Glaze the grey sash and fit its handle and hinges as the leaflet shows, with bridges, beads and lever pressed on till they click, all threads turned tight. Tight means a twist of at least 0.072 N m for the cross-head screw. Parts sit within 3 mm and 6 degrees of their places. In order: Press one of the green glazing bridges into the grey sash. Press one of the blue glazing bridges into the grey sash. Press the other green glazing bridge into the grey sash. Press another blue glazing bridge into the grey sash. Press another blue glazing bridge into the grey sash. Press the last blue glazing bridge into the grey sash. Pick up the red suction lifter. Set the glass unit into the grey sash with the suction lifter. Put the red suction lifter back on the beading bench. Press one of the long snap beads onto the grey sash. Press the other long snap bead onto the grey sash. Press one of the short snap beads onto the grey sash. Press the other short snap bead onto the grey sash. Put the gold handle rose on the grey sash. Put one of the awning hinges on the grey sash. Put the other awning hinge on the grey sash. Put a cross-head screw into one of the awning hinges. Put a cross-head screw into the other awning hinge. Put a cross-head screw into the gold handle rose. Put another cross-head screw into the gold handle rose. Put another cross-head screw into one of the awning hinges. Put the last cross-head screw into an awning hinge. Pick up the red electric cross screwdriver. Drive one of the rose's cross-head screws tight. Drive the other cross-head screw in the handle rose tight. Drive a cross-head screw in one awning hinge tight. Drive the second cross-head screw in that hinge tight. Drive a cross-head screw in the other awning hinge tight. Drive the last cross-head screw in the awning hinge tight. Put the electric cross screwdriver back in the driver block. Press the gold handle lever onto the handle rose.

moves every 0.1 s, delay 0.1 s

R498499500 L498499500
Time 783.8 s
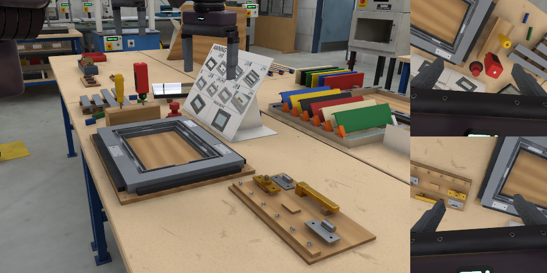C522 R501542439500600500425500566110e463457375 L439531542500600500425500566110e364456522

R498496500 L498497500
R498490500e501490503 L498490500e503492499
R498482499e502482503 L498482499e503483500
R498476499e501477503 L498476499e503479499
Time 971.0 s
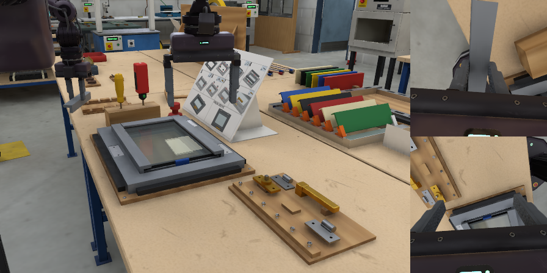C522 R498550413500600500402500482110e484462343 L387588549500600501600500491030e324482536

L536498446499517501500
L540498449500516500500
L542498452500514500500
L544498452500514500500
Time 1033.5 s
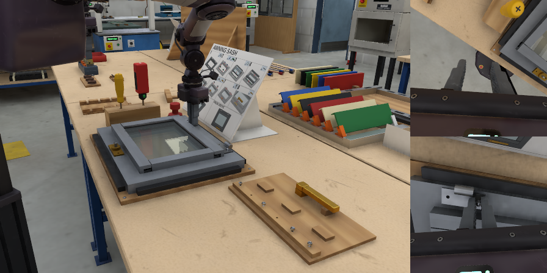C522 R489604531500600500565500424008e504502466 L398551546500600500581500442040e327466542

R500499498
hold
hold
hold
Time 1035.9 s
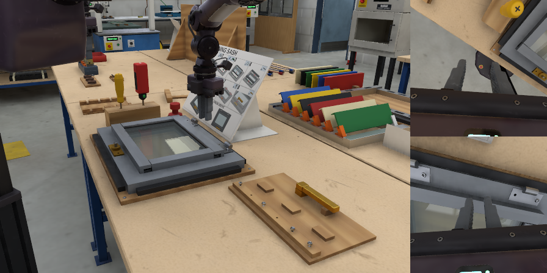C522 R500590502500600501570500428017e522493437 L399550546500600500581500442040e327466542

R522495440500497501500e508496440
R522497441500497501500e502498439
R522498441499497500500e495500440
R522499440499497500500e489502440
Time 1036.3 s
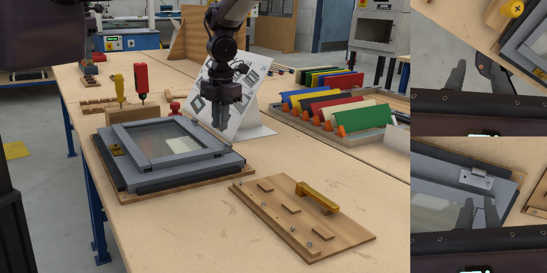C522 R511588476500600501573501432017e525490409 L399551546500600500581500442040e327466542

R521500440500497500500e483502440
R521501439500497500500
R522502440
R522503440499498500500
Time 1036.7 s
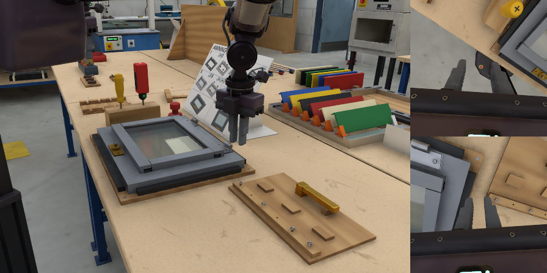C522 R521588449500600501576501435017e518491380 L399550546500600500581500442040e327465542

R522504441499497500500
R521505441500496500500e467505464
R521506441500497500500e469505470
R520506442500497499500e473501477
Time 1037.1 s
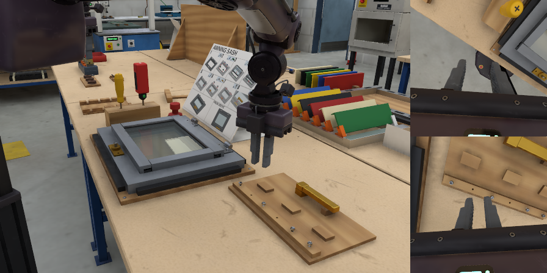C522 R531590423499600500579501439017e503493360 L399550546499600500581500442040e327465542

R520505444499497499500e478498483
R517505453499497500500e486499490
R513506466500498500500
R507514479
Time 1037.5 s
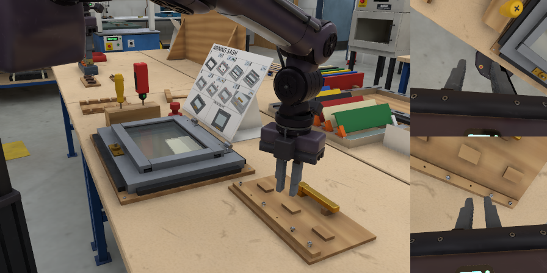C522 R541593399499600500582501442017e493493352 L399550546500600500581501442040e327465542

R502523491500499499500
R500525498
R499523499
R498514500e508504506
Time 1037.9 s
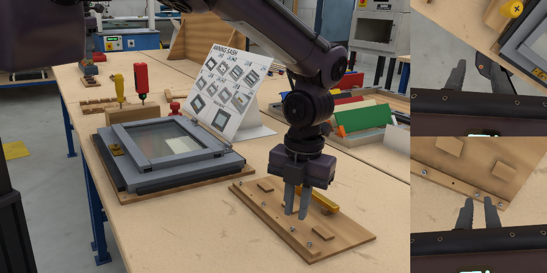C522 R543602393499600500582501443017e494492353 L399550546499600500581501442040e327465542

R498504500e501504501
hold
R498499499500500500500
R499499500500500500504
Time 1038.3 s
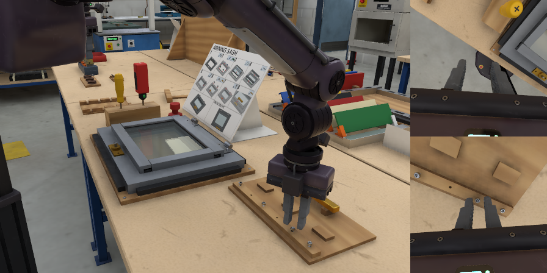C522 R543606393500600500582500443017e496493354 L399550546499600500581501442040e327466542

R498502501
R497506501
R497507500
R498506499
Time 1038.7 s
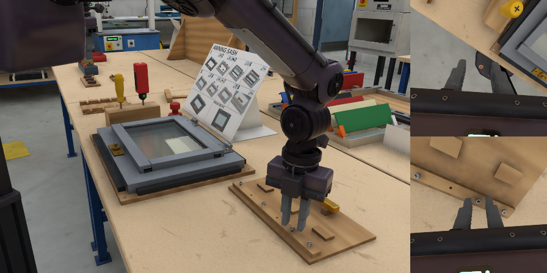C522 R542607393500600500582500443021e496493355 L399550546499600500581501442040e327466542

R499503500
hold
hold
hold
hold
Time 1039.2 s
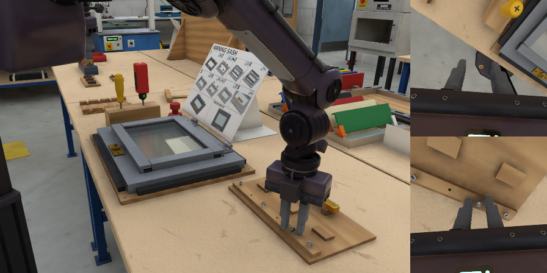C522 R542609393500600500582500443021e497493356 L399550546499600500581501442040e327466542

hold
R498499501
R497499501
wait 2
R499499500500500500479
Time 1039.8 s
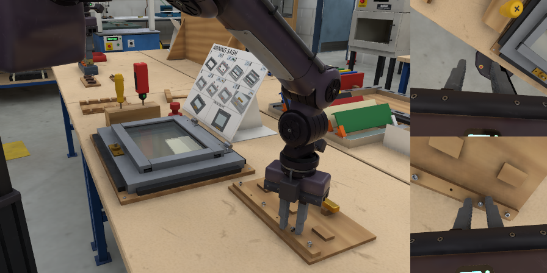C522 R542609393500600500582500443021e497493355 L399550546499600500581501442040e327466542

hold
R500499499
hold
hold
hold
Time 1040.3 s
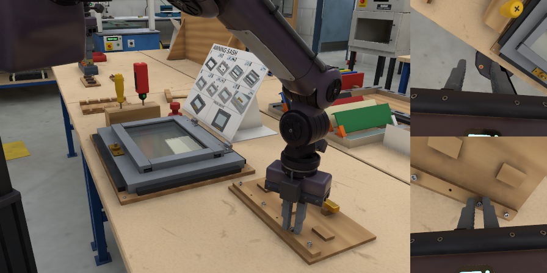C522 R542609393499600500582501443008e498493356 L399550546499600500581501442040e327466542

hold
R498493500
R498482500
R495472502500498499500
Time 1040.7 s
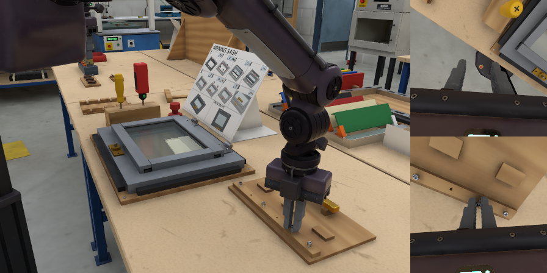C522 R542607393499600500582501443007e497493355 L399550546499600500581501442040e327466542

R491466506499495500500e486499490
R483470513499492500500e489502493
R473481522500489500500
R464489530500487500500
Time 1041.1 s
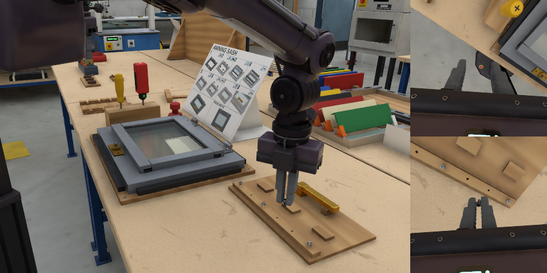C522 R537594398500600500587499451007e491493351 L399550546499600500581501442040e327465542

R457492536500488501500e504499502
R453493539500488501500e509501505
R452494539500488500500e515501510
R453494538500488500500e522500514
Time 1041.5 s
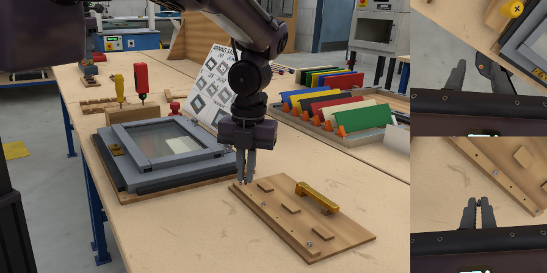C522 R518591414500600499595500469007e491492351 L399550546499600500581501442040e327465542

R453495538500488500500e530501523
R453496539500488500500e539501533
R453497539500488501500
R453498539501488501500
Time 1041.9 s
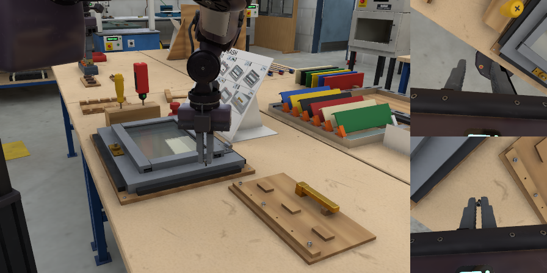C522 R497589431501600499599499487007e504493362 L399550546499600500581501442040e327465542

R454500537500489501500
R455501536500489500500
R454501537500488500500
R454502538501488500500
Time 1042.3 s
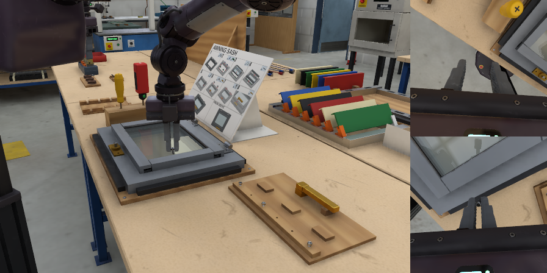C522 R477590448501600499600500505007e523494394 L399550546499600500581501442040e327465542

R453504538501489500500
R452505539500488500500e484512592
R452505539500488501500e473500586
R453505538500488501500e465492577
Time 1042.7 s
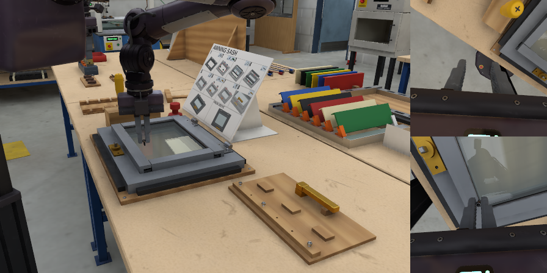C522 R456592465501600499597500523007e522499436 L399550546499600500581501442040e327465542

R454505537501488500500e459491567
R458505533501489500500e459491553
R466505526500490501500e465496536
R477506517500493501500
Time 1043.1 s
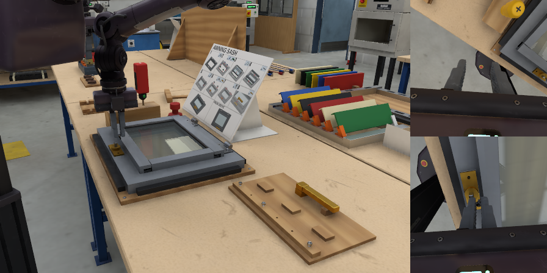C522 R437594481501600499592499540007e504496467 L398551546500600500581500442040e327465542

R488510509
R496510503501499500500
R499505500
hold
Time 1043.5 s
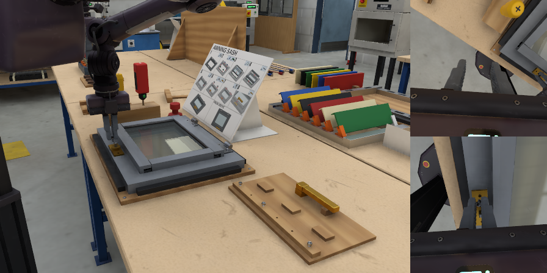C522 R432598485501600499590500544007e497498473 L399550546500600500581500442040e327465542

R500500499
hold
R501500499500500501500
R501502500500500503500
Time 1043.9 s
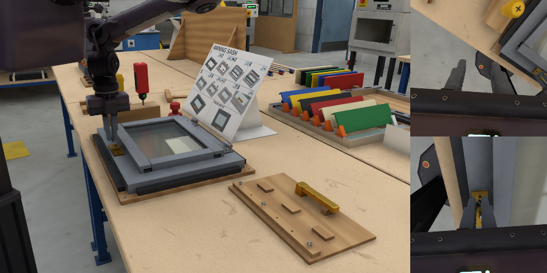C522 R432599485501600499590500544007e496498473 L398551546500600500581500442040e327466542

R501503501499500504500
R501504500499500503500
R500504499
R500504498
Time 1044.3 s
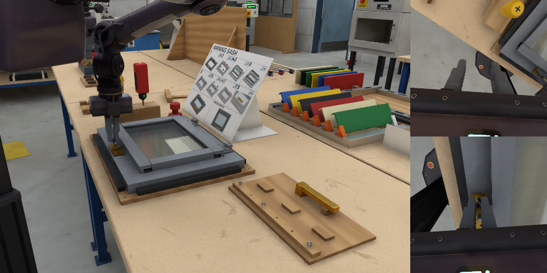C522 R432600486496600498590504544007e499499471 L399551546500600500581500442040e327465542

R499504498
R499504499
R500504499
R501505499
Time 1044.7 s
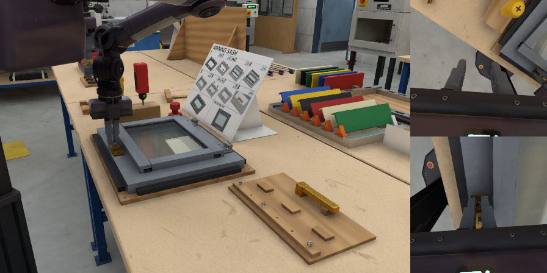C522 R432602486496600498590504544007e498500471 L398551546500600500581500442040e327466542

R501504499
hold
hold
R500501499500500500510
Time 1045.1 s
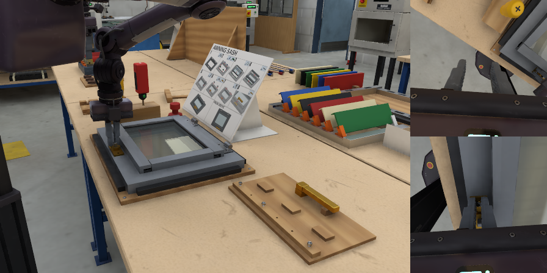C522 R432604486496600498590504544008e498501471 L398550546500600500581500442040e327465542

hold
hold
hold
R501498499
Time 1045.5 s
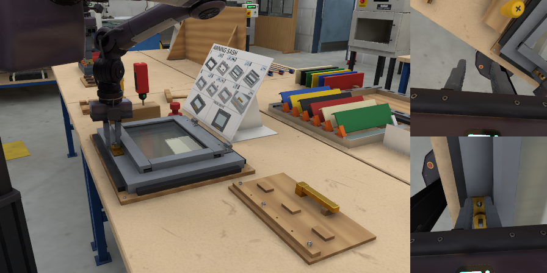C522 R432604486496600498590505544017e498501471 L398551546500600500581500442040e327466542

R501490499
R502481497501501500500
R506475493501503500500
R512476486500504500500
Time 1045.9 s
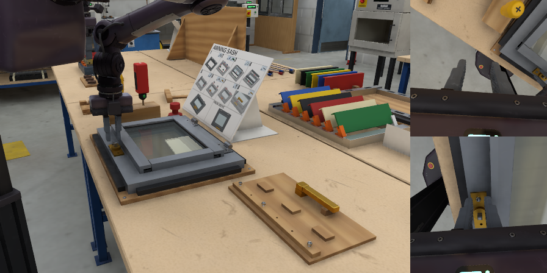C522 R432598486496600499590504543018e499499470 L398551546500600500581500442040e327466542

R522484478500507499500
R531492471500510499500
R539495464500511500500
R544495459500511500500
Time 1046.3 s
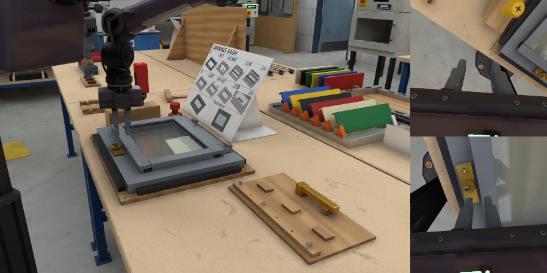C522 R444592476497600499595503531018e509494461 L398551546500600500581500442040e327466542

R546494457500511499500e533487433
R544494457500511499500
R541494460500511500500
R540496462499510499500
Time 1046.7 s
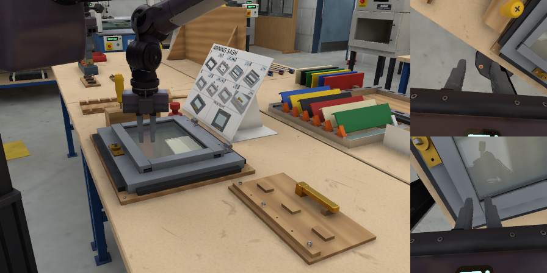C522 R464589457497600500599503515018e524489430 L399550546500600500581500442040e327465542

R535497467499509499500
R530498471500508500500e484509420
R529498472500507499500e475512426
R533499467499508499500
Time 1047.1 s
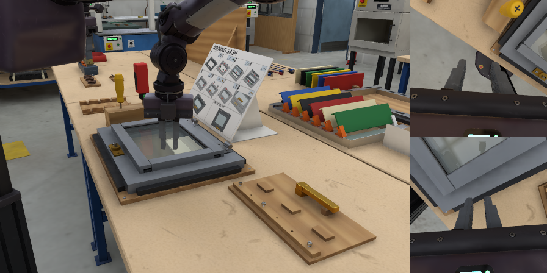C522 R479588443497600501600503501018e522491391 L399551546500600500581500442040e327466542

R538499464500510499500
R541500461500511499500
R544501458499511499500e455497455
R545502458500511499500e460494467
